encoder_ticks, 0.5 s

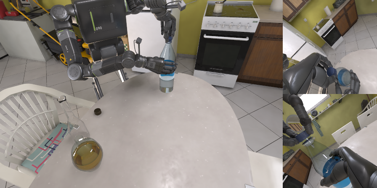R joints 45 5 -58 91 -134 34 -110, 451 231 915, -26 90 -34, 96 27 0, 78, tips 15 -1 125, 21 94 126, 4 91 126, -13 93 122, -27 92 108. L joints 133 21 -130 86 -58 110 -12, 455 221 1052, -1 -1 -100, 53 -85 0, 24, tips 17 -28 124, 21 -67 126, 4 -66 124, -13 -61 122, -28 -63 110. Torso joints 255. Camera 1121 -207 1376, -71 28 -65, 41 91 -7
2561,2100,1392,3078,527,2436,791,78,15,-1,125,21,94,126,4,91,126,-13,93,122,-27,92,108,3566,2285,571,3021,1392,3301,1906,24,17,-28,124,21,-67,126,4,-66,124,-13,-61,122,-28,-63,110,255

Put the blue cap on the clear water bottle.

2562,2099,1392,3078,527,2437,791,64,13,34,125,21,77,128,4,76,124,-13,85,123,-27,90,109,3636,2417,628,3316,1066,3122,1448,9,18,-49,117,21,-55,122,4,-59,122,-13,-61,122,-28,-63,110,255
